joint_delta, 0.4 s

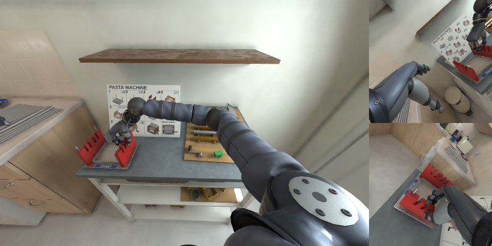R joints 78 27 -76 83 79 -59 -1, 614 -28 92, 1 1 -100, 58 82 1, 18, tips 16 29 124, 25 62 125, 6 62 125, -10 43 56, -22 42 51. L joints 75 43 -37 56 98 -76 -46, 693 321 254, 24 -29 -93, -59 72 -38, 96, tips 15 12 123, 21 -106 124, 4 -106 125, -13 -107 122, -28 -104 102. Torso joints 674. Base. Head -33 39. Camera 122 -47 537, 65 -43 -63, -55 -84 0

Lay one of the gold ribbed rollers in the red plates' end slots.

R502499501499501499500511t500496500i499506500m500507500r500498506l501498507 B500500500 E501500
